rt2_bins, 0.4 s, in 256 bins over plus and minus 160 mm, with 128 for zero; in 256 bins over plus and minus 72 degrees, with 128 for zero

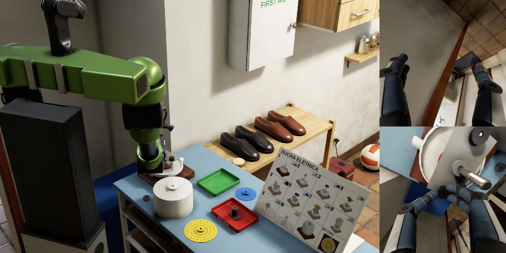R 646 3 1005, -3 0 -100, -99 -10 4, 14, tips 0 -16 145, 12 15 146, -12 15 146. L 532 686 1112, 33 34 -88, -94 6 -33, 126, tips 0 75 145, 12 -74 147, -12 -74 147. Base. Camera -994 -765 2129, 82 30 -49, 34 -94 -2

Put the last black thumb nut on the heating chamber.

0 127 128 127 128 125 98 254 128 128 128 128 128 128 128 128 128 128 128 128 128 128 128 0 128 128 128 128 128 128 128 128 128 128 128 128
